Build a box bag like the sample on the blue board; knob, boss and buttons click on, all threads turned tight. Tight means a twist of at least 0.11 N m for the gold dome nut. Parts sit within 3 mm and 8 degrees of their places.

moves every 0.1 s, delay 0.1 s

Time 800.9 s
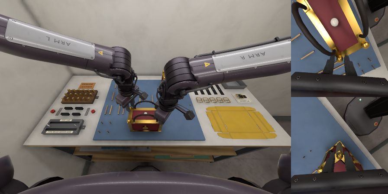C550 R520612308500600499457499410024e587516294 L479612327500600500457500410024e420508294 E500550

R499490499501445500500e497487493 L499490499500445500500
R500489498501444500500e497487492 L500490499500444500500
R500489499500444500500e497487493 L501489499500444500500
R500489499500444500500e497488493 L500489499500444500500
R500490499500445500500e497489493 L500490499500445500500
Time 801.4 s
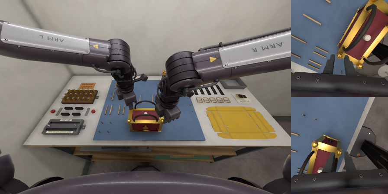C549 R520606308500600500559500419024e586508289 L479607327500600500559500419024e416512295 E500550

R500494499500445500500e496490494 L500493499500445500500
R500497499500444500500e495491495 L500497498500444500500e500504502
R500499499500444500500 L500500499500444500500e502500501
R500500499500444500500 L500500499500445500500
R500500499500444500500 L500499499500445500500e502500501
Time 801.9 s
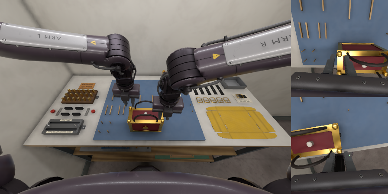C549 R520605308500600500600500502024e585503286 L479605327500600500600500502024e415513296 E500550

R499500499500445501500 L500500499500444500500e501499500
R500504499500445501500e493493496 L500504498500444500500
R500508499500444500500e491494498 L500509498500445500500e502504504
R500510499500444500500e490495500 L500510499500444500500e503504504
R500510499500445500500e490495501 L500509499500444500500e500511507
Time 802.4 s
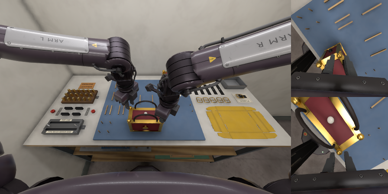C549 R520608308500600499536500593024e580499284 L479608327500600500536500593024e415515297 E500550

R500510499500445501500e490496501 L500510499500445500500e500510506
R500509499500444501500e492498502 L500510499500444500500e502505504
R500506498501444500500e498503504 L500507499500444500500e501507504
R500503498501448500500 L500503498500448500500e499509504
R500500499500468500500 L500500499500468500500
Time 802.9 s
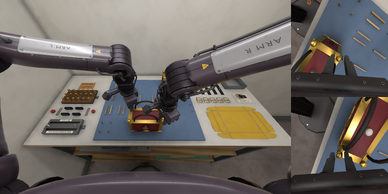C550 R520612308500600500437500578024e577498285 L479613327500600500437500578024e414520299 E500550

R500499499 L500499499
R500500499500499500500
hold
L500499499500500500500
R500499499
R500499499500500500476 L500499499500500500476
Le502497499
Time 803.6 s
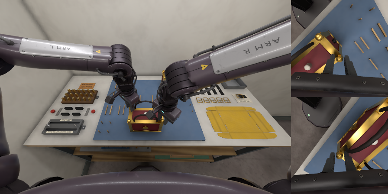C550 R520613308500600500430500572024e576497285 L479613327500600500430500572024e414520299 E500550

R500499499500513500500 L500499499500513500500
R500499498500536500500 L501500498500535500500e504491498
R500500498500551500500 L501501498500550500500
R500500499500555500500 L500501499500556500500e506489497
R500500499500555500500 L500501499500556500500
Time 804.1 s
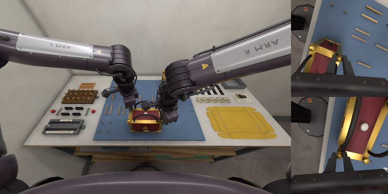C549 R520613308500600500481500598017e579500286 L479613327500600500480500598017e416517298 E500550

R500500499500555500500e506511506 L500501499500555500500
R500500499500556500500 L500501499500556500500e507489496
R500500499500556500500 L500501499500556500500
R500500499500556500500 L500501499500556500500e508489496
R500500499500556500500 L500501499500556500500
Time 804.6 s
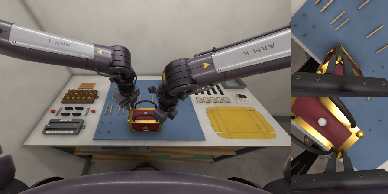C549 R520612308500600500583500556017e583507290 L479612327500600500583500556017e420509295 E500550

R500500499500555500500e503509505 L500501499500555500500e509489496
R500500500500555500500 L501501499500555500500
R500501500500556500500 L501501499500556500500e501500501
R500501500500556500500 L501501499500556499500
R501501500500556500500e503508504 L501501499500556499500e499503502
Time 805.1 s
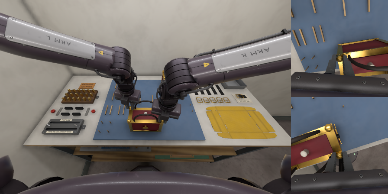C549 R520612308500600500589500454017e586512293 L479612327500600500589500454017e422505293 E500550

R501501499500556500500 L501501499500556500500
R501501499500556500500 L501501499500556500500e500503502
R501501499500555500500 L501501499500556500500
R501501499500555500500e501508504 L501501499500556499500e500502502
R501501499500556500500 L501501499500556499500e499502502
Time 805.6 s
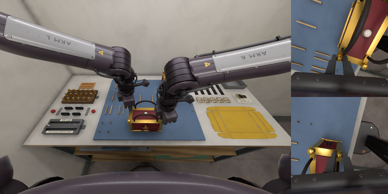C549 R520612308500600500513500401017e588516294 L479612327500600500512500401017e423505293 E500550

R501501499500556500500 L501501499500555500500e499504503
R501501499499556500500e499501501 L501501499500555500500
R501501499499543500510e497495499 L501501498500543500510
R501501499500520500507 L501501498500521500507
hold
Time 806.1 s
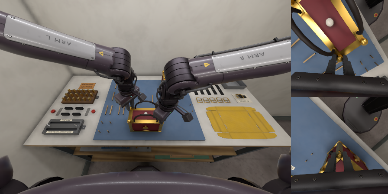C549 R520613308500600500428500430017e588517295 L479613328500600500428500430017e423504293 E500550

hold
hold
hold
hold
hold
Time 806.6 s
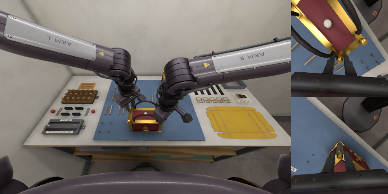C550 R520613308500600500428500431024e588517294 L479613327500600500428500431024e423504292 E500550

R499498498500487500500 L499498499500487500500
R499497498500464500500 L500497499500464500500
R500495498500449500500e496490496 L500495499500449500500
R500492499500445500500e496486493 L499492499500445500500
R500489499501444500500e496486492 L499490499500445500500
